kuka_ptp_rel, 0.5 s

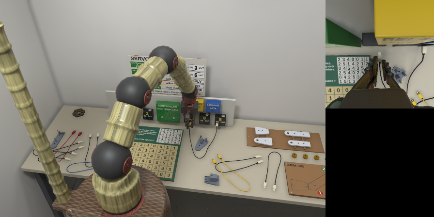R joints 10 50 29 67 7 24 -22, 740 -110 75, 17 2 -99, 12 -99 0, 12. Torso joints 355. Base. Camera -543 -373 1264, 74 24 -63, 27 -96 -5

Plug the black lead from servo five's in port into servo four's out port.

PTP_REL {A1 0.01, A2 1.54, A3 -0.46, A4 -1.46, A5 -0.54, A6 0.24, A7 1.33}
GRIP(0.0)
